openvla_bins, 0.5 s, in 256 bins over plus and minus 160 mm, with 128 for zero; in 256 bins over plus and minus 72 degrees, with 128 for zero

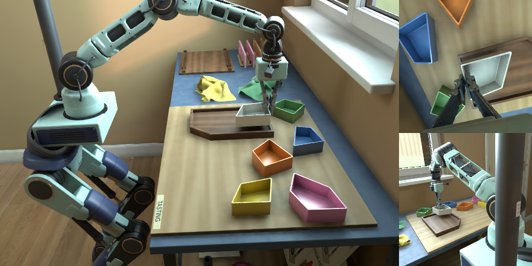R 241 -81 1236, 4 87 50, -100 4 1, 4. Base. Camera 642, -5 -87 -49

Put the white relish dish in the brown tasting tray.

127 137 128 128 128 128 0 128 128 128
